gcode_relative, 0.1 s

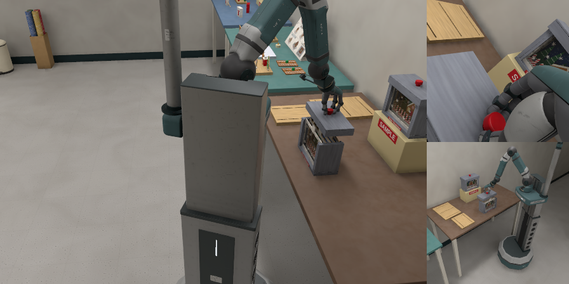R 408 -309 242, 0 0 -100, 72 -69 0, 21, tips 15 28 124, 22 63 126, 4 64 125. Base. Camera -1040 -272 974, 80 26 -54, 30 -95 0

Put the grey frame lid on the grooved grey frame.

G91 G1 X0.0 Y0.0 Z0.0 A0.0 B0.0 C0.0 S5.7
M100 (base) -0.5 0.0 0.0
